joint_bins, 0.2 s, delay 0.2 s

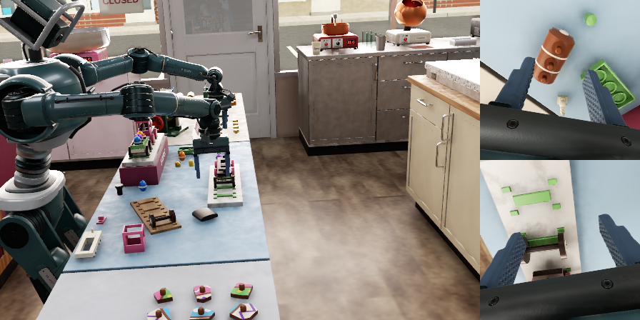R joints 94 10 -110 69 -79 73 143, 530 -31 927, 0 0 -100, -100 -7 0, 82. L joints 98 52 -118 59 -75 75 -54, 545 461 943, 0 0 -100, -85 -53 0, 54. Torso joints 430. Base. Camera 591 -1632 1508, 2 95 -32, 100 -3 -5

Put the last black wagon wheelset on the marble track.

128 128 128 128 128 128 128 190 127 128 128 127 128 128 125 126 128 128 128 128
